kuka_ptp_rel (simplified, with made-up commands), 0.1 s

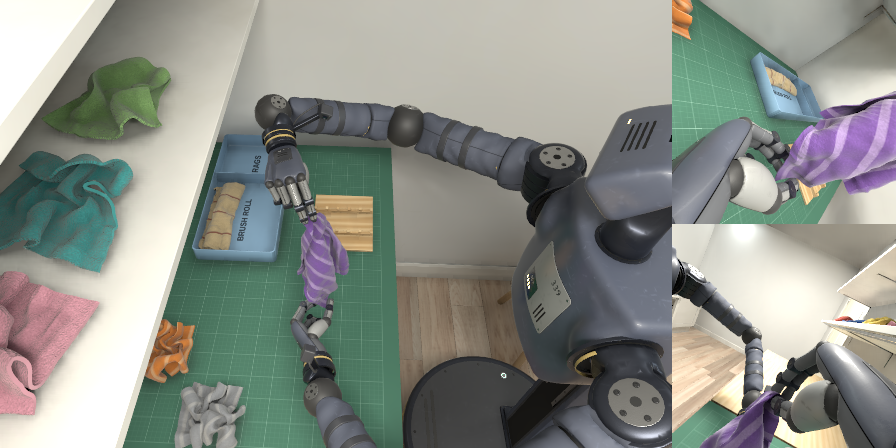R joints 80 37 -58 65 144 -91 -56, 539 -128 1153, -31 53 -79, -7 81 58, 0, tips 16 40 123, 23 55 124, 6 56 124, -10 43 56, -22 42 51. L joints 68 30 -102 84 11 21 156, 512 -81 910, -43 -90 -6, -88 40 27, 12, tips 15 -34 124, 24 -62 125, 6 -61 125, -10 -40 66, -21 -39 59. Torso joints 678. Base. Camera 463 447 1840, 3 -63 -78, -100 -4 0

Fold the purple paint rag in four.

R: GRIP(0.0)
L: PTP_REL {A1 0.03, A2 0.06, A3 0.00, A4 0.17, A5 0.01, A6 -0.10, A7 0.00}
L: GRIP(7.8)
